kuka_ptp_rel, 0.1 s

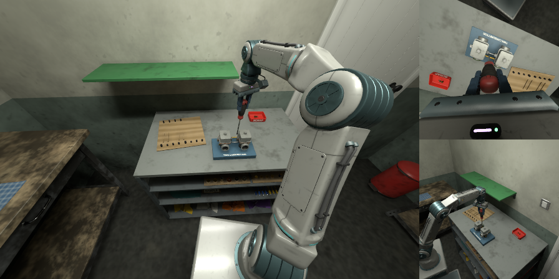R joints 19 26 42 77 -16 83 -15, 581 82 309, 0 1 -100, -60 80 1, 31. Torso joints 510. Camera 4 160 672, 69 9 -72, 13 -99 0

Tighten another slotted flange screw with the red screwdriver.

PTP_REL {A1 0.93, A2 0.82, A3 1.66, A4 -0.31, A5 -1.08, A6 0.45, A7 -9.30}
GRIP(22.7)
